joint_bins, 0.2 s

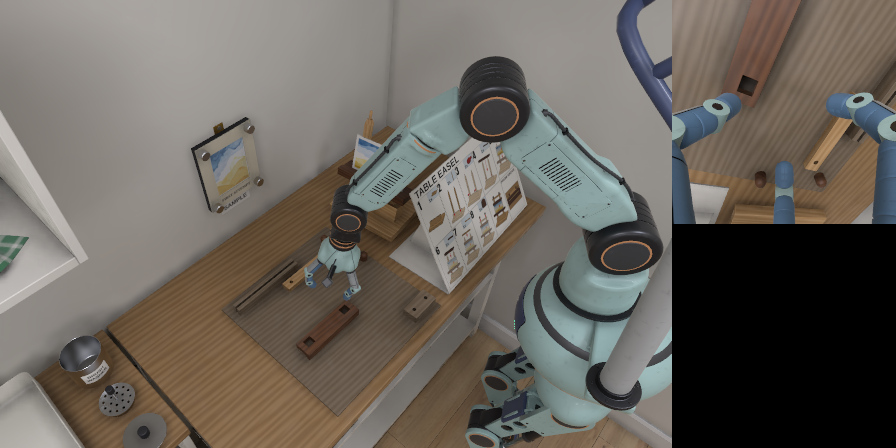R joints -15 36 105 -4 24 41, 507 142 896, 15 4 -99, 91 -39 13, 78, tips 0 -47 147, 41 24 147, -41 24 147. Torso joints 308. Base. Camera 185 776 1862, 30 -61 -73, -91 -42 -2

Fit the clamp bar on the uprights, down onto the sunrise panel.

115 144 103 129 156 133 141 128 128 128 128 128 128 128 128 128 128 128 128 128
